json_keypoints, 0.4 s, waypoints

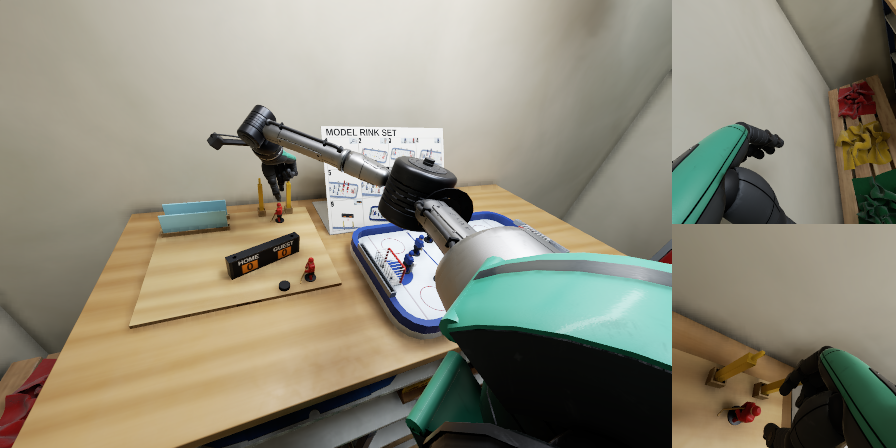R 651 -425 107, -12 -13 -98, 70 -71 1, 20, tips 16 23 124, 15 72 125, 6 43 74, -10 40 66, -21 39 59. L 314 463 233, 0 0 -100, -100 0 0, 96, tips 15 12 123, 21 -106 124, 4 -106 125, -13 -107 122, -28 -104 102. Base. Head -46 29. Camera 127 -65 439, 54 -63 -56, -71 -70 10
{"right": {"points": [665.4, -409.2, 225.1, 636.6, -410.8, 106.9, 664.5, -439.3, 107.3], "thumb": [15.6, 22.6, 124.4], "index": [15.5, 71.7, 125.1], "middle": [6.4, 43.2, 74.5], "ring": [-9.9, 40.1, 65.9], "little": [-21.2, 39.5, 59.3]}, "left": {"points": [314.6, 463.2, 352.6, 256.5, 463.2, 232.6, 372.5, 463.1, 232.5], "thumb": [15.0, 12.0, 123.1], "index": [21.1, -105.7, 124.2], "middle": [4.0, -106.2, 125.3], "ring": [-12.5, -106.9, 121.5], "little": [-28.2, -104.4, 102.2]}, "base": [0.0, 0.0, 0.000], "head": [-0.799, 0.501]}

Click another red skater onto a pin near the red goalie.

{"right": {"points": [665.2, -408.4, 172.3, 637.7, -409.4, 53.8, 665.5, -437.8, 54.2], "thumb": [15.0, 24.1, 124.4], "index": [15.4, 71.5, 125.0], "middle": [6.3, 43.1, 74.5], "ring": [-10.0, 40.1, 65.6], "little": [-21.4, 39.5, 59.1]}, "left": {"points": [314.1, 462.9, 352.9, 256.1, 462.9, 232.9, 372.1, 462.8, 232.8]}, "base": [0.0, 0.1, 0.000], "head": [-0.796, 0.500]}
